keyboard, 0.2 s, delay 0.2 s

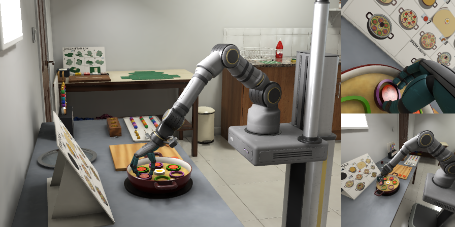R -93 557 1365, 0 100 -1, -99 0 -13, 34, tips 12 15 105, 18 62 106, 3 62 106. Base. Camera 1424, 0 24 97, 100 0 0

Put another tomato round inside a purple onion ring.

> d14 r14 w34 q6 z14 thumb 1 0 0
